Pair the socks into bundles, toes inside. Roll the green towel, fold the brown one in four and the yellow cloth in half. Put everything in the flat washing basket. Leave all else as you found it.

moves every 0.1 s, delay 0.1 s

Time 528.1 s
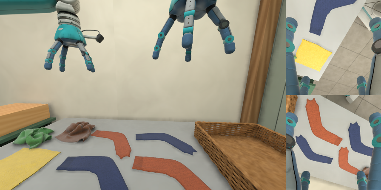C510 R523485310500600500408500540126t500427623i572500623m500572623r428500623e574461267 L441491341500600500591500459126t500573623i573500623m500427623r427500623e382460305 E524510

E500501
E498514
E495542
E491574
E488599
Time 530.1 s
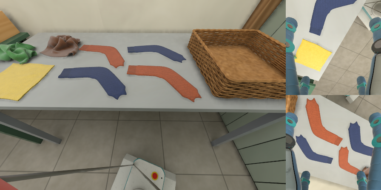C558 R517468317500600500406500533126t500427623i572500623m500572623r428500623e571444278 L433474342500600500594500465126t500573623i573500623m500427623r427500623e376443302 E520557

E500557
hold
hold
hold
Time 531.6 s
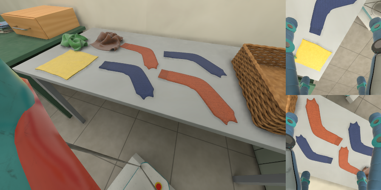C543 R551472298500600500429500571126t500427623i572500623m500572623r428500623e583448240 L486478357500600500570500428126t500573623i573500623m500427623r427500623e418447345 E546543

hold
hold
hold
hold
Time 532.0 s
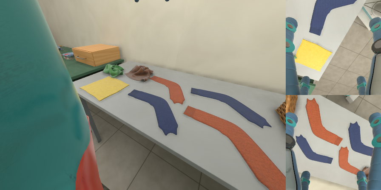C535 R561475288500600500441500580126t500427623i572500623m500572623r428500623e583451226 L505481356500600500558500419126t500573623i573500623m500427623r427500623e436450355 E554535

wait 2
E499500
E485505
E457516
E422529
E392541
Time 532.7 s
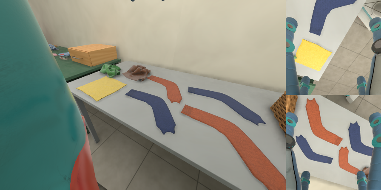C536 R557475292500600500436500577126t500427623i572500623m500572623r428500623e583451231 L498481356500600500563500422126t500573623i573500623m500427623r427500623e429450351 E551536

E376547
E377546
E395539
E428527
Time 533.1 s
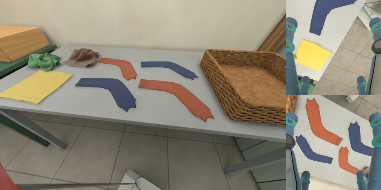C546 R521471314500600500408500538126t500427623i572500623m500572623r428500623e573447272 L438477343500600500592500461126t500573623i573500623m500427623r427500623e380446305 E523546

hold
hold
hold
R500499499
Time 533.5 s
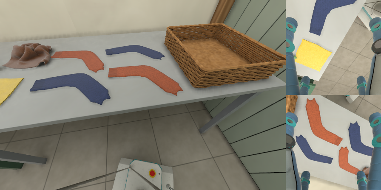C552 R500470318500600500401500514126t500427623i572500623m500572623r428500623e561445290 L413476325500600500599500485126t500573623i573500623m500427623r427500623e365445275 E509552

hold
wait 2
B500500503
B500500511
B500500523
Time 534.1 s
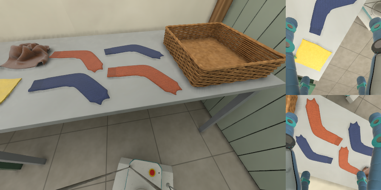C552 R500470318500600500401500514126t500427623i572500623m500572623r428500623e560445290 L412476325500600500599500485126t500573623i573500623m500427623r427500623e365445274 E509552

L498498498 B500501535
R498498498 B500502544
B500503552
L500499500 B500505561
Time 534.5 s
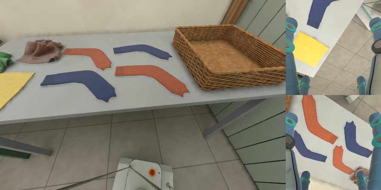C552 R500470318500600500401500514126t500427623i572500623m500572623r428500623e559445292 L412476325500600500599500485126t500573623i573500623m500427623r427500623e364445272 E509552

R499499500 B500506568
L499499498 B501508571
B500511573
B500514573
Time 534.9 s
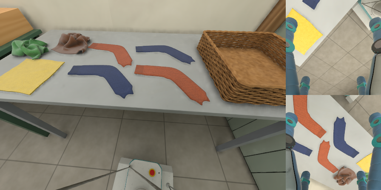C552 R500470318500600500401500514126t500427623i572500623m500572623r428500623e560445290 L412476325500600500599500485126t500573623i573500623m500427623r427500623e365445275 E509552

B500516575
B500519573
B499522567
R500499500 B500524566
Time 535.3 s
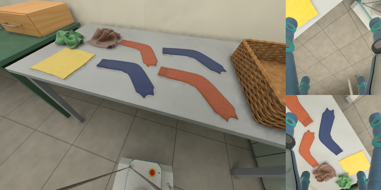C552 R499470318500600500401500514126t500427623i572500623m500572623r428500623e560445290 L412476325501600500599499485126t500573623i573500623m500427623r427500623e365445274 E509552

B501526565
B502529555
B503531545
B504532540
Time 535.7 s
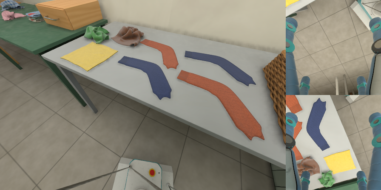C552 R499470318500600500401500514126t500427623i572500623m500572623r428500623e560445290 L412476325501600500599499485126t500573623i573500623m500427623r427500623e365445274 E509552

R500499499 B504534525
L501499501 B504535510
B506535505
B514536500
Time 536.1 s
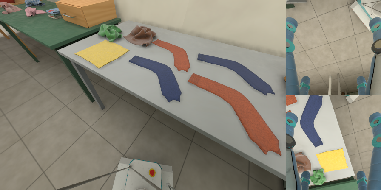C552 R500470318500600500401500514126t500427623i572500623m500572623r428500623e560445290 L412476325501600500599499485126t500573623i573500623m500427623r427500623e365445274 E509552

B526537488
R501501504 B537536481
L503501507 B548535479
B557534479
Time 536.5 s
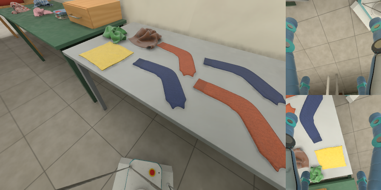C552 R499470317500600500401500514126t500427623i572500623m500572623r428500623e561446291 L412476325501600500599499485126t500573623i573500623m500427623r427500623e366445275 E509552

B562533478
B565532477
B566531477
B563530477
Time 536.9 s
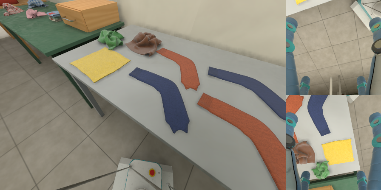C552 R500470318500600500401500514126t500427623i572500623m500572623r428500623e561446290 L412476325501600500599500485126t500573623i573500623m500427623r427500623e366445275 E509552

B557529477
B548528477
R500497495 B537528476
B525527476
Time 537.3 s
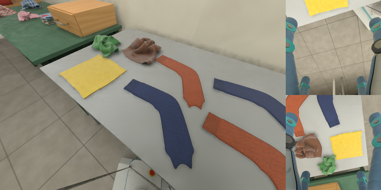C552 R500470318500600500401500514126t500427623i572500623m500572623r428500623e561445291 L412476325500600500599500485126t500573623i573500623m500427623r427500623e365444275 E509552

B513527475
B506527468
B503526469
B502525468
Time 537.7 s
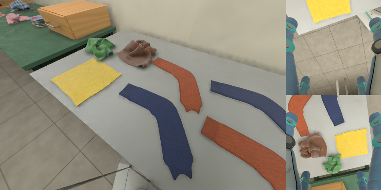C552 R500470318500600500401500514126t500427623i572500623m500572623r428500623e561446289 L412476325500600500599500485126t500573623i573500623m500427623r427500623e366445276 E509552

B502524460
L501499500 B503523453
B503521442
R501499500 L501499500 B502520433
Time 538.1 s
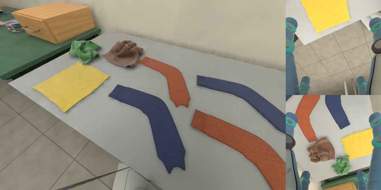C552 R500470318500600500401500514126t500427623i572500623m500572623r428500623e561446290 L412476325501600500599499485126t500573623i573500623m500427623r427500623e366445275 E509552

B502518429
L501499500 B503515431
B503513429
B503511426
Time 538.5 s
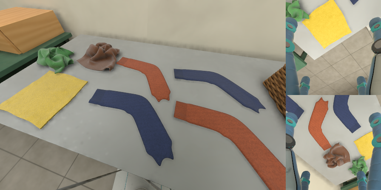C552 R500470318500600500401500514126t500427623i572500623m500572623r428500623e563446288 L413476325500600500599500485126t500573623i573500623m500427623r427500623e367445279 E509552

R502499500500501500500 B503509428
B504507433
B503505440
B502503449
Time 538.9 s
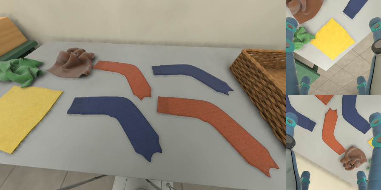C552 R500470318500600500401500515126t500427623i572500623m500572623r428500623e562446289 L413476325500600500599500485126t500573623i573500623m500427623r427500623e367445278 E509552

R499498499 B502501461
L499498498 B502499474
B501498486
R498499499500499500500 L498499498
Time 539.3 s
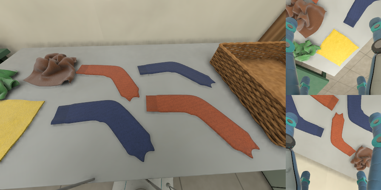C552 R500470318500600500401500515126t500427623i572500623m500572623r428500623e561445290 L413476325500600500599500485126t500573623i573500623m500427623r427500623e365445275 E509552

R499498497
hold
hold
L501499500
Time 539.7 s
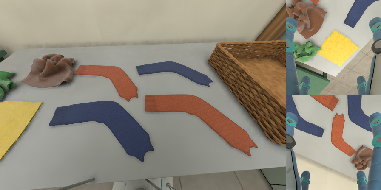C552 R500470318500600500401500514126t500427623i572500623m500572623r428500623e561446290 L412476325500600500599500485126t500573623i573500623m500427623r427500623e365445275 E509552

hold
hold
hold
hold
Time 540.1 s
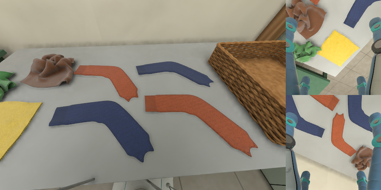C552 R500470318500600500401500514126t500427623i572500623m500572623r428500623e561445290 L412476325500600500599500485126t500573623i573500623m500427623r427500623e365445275 E509552

B500500500
R500501499 L500501499
R500506499e498512501 L500506499e500511502
R500513499e497521501 L500513499e500522503
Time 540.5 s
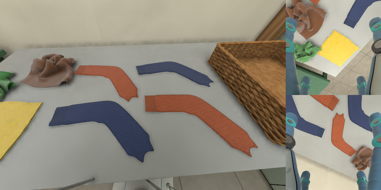C552 R500470318500600500401500514126t500427623i572500623m500572623r428500623e560447290 L412476325500600500599500485126t500573623i573500623m500427623r427500623e365446275 E509552

R500520499e498525501 L500520499e500528503
R500524499e500526501 L499524499e499529502
R500527499e501527502 L500526499e499529502
R499524499e501524501 L500523499e499526502
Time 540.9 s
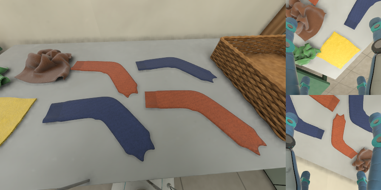C552 R500471318500600500401500514126t500427623i572500623m500572623r428500623e560449291 L412477325500600500599500485126t500573623i573500623m500427623r427500623e365449276 E509552

R499518499e500519501 L500519499e500522502
R500515499e500517501 L500516499e500519501
R500515498e500517501 L500515499e500519501
R500516499e501518501 L500516499e501521502
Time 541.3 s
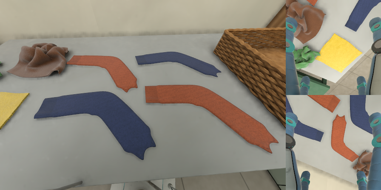C552 R500472318500600500401500514126t500427623i572500623m500572623r428500623e561450291 L412478325500600500599500485126t500573623i573500623m500427623r427500623e365450276 E509552

R500518499e501519501 L500518499e500522502
R500517499e501519501 L500518499e500521502
R500516499e500518501 L500515499e500519501
R500516499e500518501 L500516499e500521502
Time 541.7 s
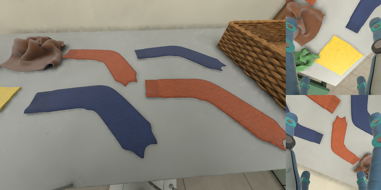C552 R500472318500600500401500514126t500427623i572500623m500572623r428500623e561448292 L412478325500600500599500485126t500573623i573500623m500427623r427500623e365450277 E509552

R500514499e500517501 L500514499e501521502
R500507499e499511500 L500508499e501517503
hold
hold
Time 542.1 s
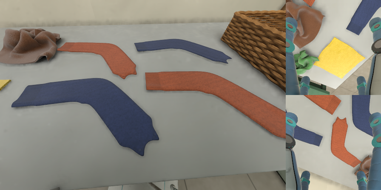C552 R500469317500600500401500514126t500427623i572500623m500572623r428500623e560446292 L412475325500600500599500485126t500573623i573500623m500427623r427500623e365450278 E509552

hold
hold
hold
Li501500500r499500500
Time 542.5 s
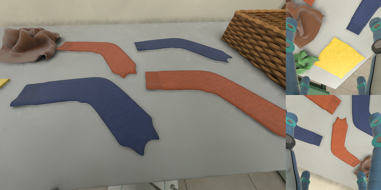C552 R500469317500600500401500514126t500427623i572500623m500572623r428500623e561446292 L412475325500600500599500485126t500573623i573500623m500427623r427500623e365450278 E509552

Li507500497r493500497
Li513500493r487500493
Li519500488r481500488
hold
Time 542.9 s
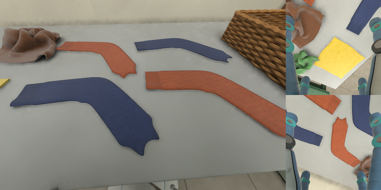C552 R500469317500600500401500514126t500427623i572500623m500572623r428500623e561446292 L412475325500600500599500485126t500573623i581500619m500427623r419500619e365450278 E509552

Li511500492r489500492
Li506500495r494500495
hold
hold
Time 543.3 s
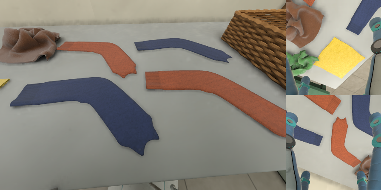C552 R500469317500600500401500514126t500427623i572500623m500572623r428500623e561446292 L412475325500600500599500485126t500573623i594500610m500427623r406500610e365450278 E509552

Ri501500499r499500499
Ri507500497r493500497
Ri512500494r488500494
Ri519500489r481500489
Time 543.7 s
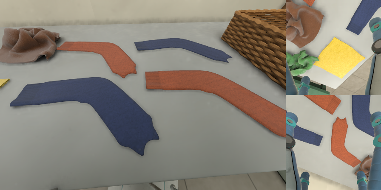C552 R500469317500600500401500514126t500427623i578500621m500572623r422500621e561446292 L412475325500600500599500485126t500573623i596500609m500427623r404500609e365450278 E509552

hold
Ri511500492r489500492
Ri507500494r493500494
hold
